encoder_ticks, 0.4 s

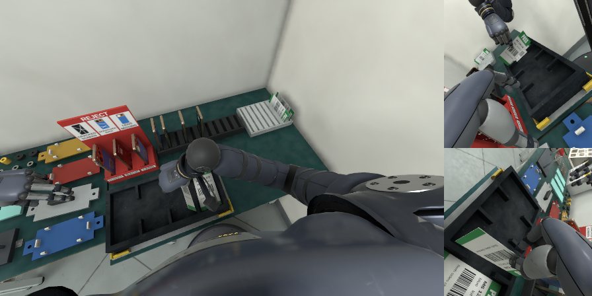R joints 26 13 -57 129 33 -93 -22, 324 53 163, 27 -9 -96, -5 99 -11, 0, tips 15 42 124, 16 53 125, 7 45 63, -10 43 56, -22 41 51. L joints 55 89 -70 97 136 -77 -102, 366 400 212, 1 -18 -98, 12 98 -17, 90, tips 15 6 124, 24 -100 125, 6 -99 125, -10 -40 66, -22 -39 60. Torso joints 778. Base. Camera 115 -20 674, 50 -15 -85, -29 -96 0
2349,2193,1394,3511,2426,986,1795,0,15,42,124,16,53,125,7,45,63,-10,43,56,-22,41,51,2669,3063,1248,3149,3597,1168,885,90,15,6,124,24,-100,125,6,-99,125,-10,-40,66,-22,-39,60,778,0,0,2048

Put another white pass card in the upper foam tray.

2281,2244,1415,3517,2395,1090,1797,0,18,50,121,18,43,122,7,45,63,-10,42,56,-21,41,51,2669,3063,1248,3149,3597,1167,885,90,15,6,124,24,-99,125,6,-99,125,-10,-40,66,-21,-39,60,778,0,0,2048
